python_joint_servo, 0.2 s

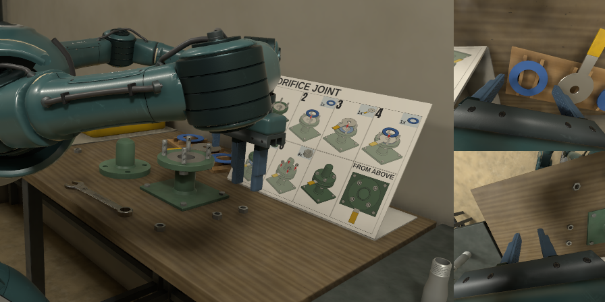R joints 112 50 -102 112 -75 90 -140, 416 -207 140, 0 -1 -100, -34 94 -1, 34. L joints 99 34 -108 63 -77 82 -147, 589 265 54, 0 0 -100, -10 99 0, 98. Torso joints 292. Base. Camera 53 -894 412, 41 87 -28, 91 -40 8
right.servo_j([1.952, 0.880, -1.773, 1.951, -1.318, 1.574, -2.438])
right.gripper.move(0.034)
left.servo_j([1.721, 0.589, -1.884, 1.103, -1.349, 1.426, -2.560])
left.gripper.move(0.098)
torso.move(0.292)
base.move(0.000, 0.000, 0.000)

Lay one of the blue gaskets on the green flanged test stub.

left.servo_j([1.697, 0.583, -1.887, 1.099, -1.358, 1.402, -2.557])
